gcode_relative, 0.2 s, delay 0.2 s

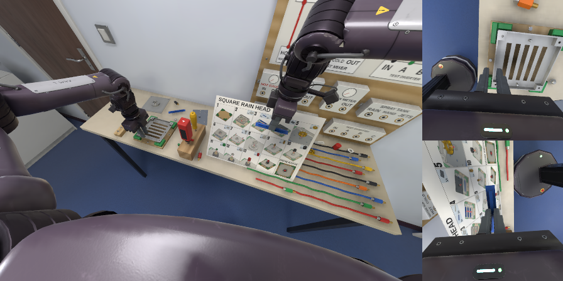R 471 -146 282, 0 1 -100, -97 22 0, 5. L 508 411 85, 1 0 -100, 99 -17 0, 14. Base. Camera 125 6 635, 58 10 -81, 16 -99 0

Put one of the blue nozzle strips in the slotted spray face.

T1 G91 G1 X1.8 Y2.6 Z-0.2 A-0.1 B0.1 C0.0 S0.0
T2 G91 G1 X1.6 Y2.5 Z-1.9 A-0.1 B0.1 C0.0 S14.0
M100 (base) 23.4 42.4 4.0
